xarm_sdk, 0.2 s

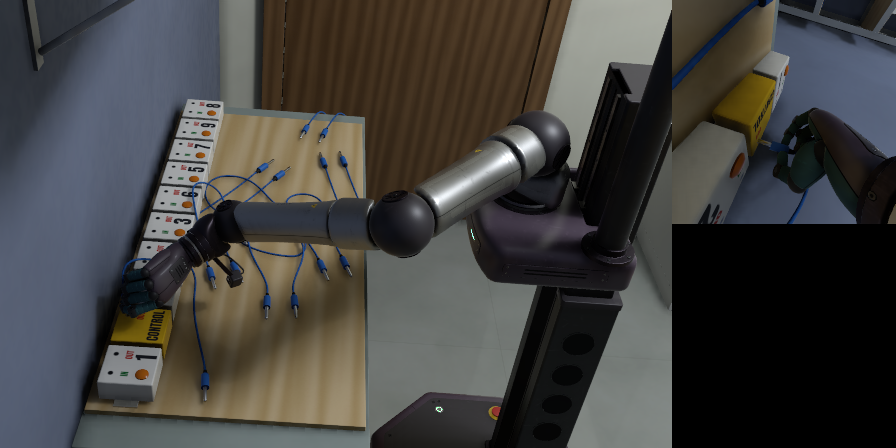R 766 214 99, 91 3 -41, -1 100 5, 2, tips 18 33 106, 20 56 108, 7 44 66, -10 42 59, -21 40 53. Base. Camera 439 1262 1111, -2 -79 -61, -100 -3 7
arm.set_servo_cartesian([766.2, 213.6, 98.8, 172.8, 65.7, 174.1])
arm.set_gripper_position(19)
arm.move_thumb(17.6, 32.7, 105.9)
arm.move_index(19.7, 55.8, 108.0)
arm.move_middle(6.6, 43.9, 66.3)
arm.move_ring(-9.8, 42.1, 59.1)
arm.move_little(-21.3, 40.5, 53.4)
base.move(0.0, 0.0, 0.0)

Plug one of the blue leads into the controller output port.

arm.set_servo_cartesian([765.7, 213.3, 88.3, 172.9, 65.7, 174.1])
arm.set_gripper_position(0)
arm.move_thumb(18.0, 42.6, 100.9)
arm.move_index(21.0, 42.9, 100.2)
arm.move_middle(6.6, 44.9, 64.9)
arm.move_ring(-9.8, 42.1, 57.5)
arm.move_little(-21.3, 41.5, 51.8)
base.move(-0.2, -0.1, 0.0)
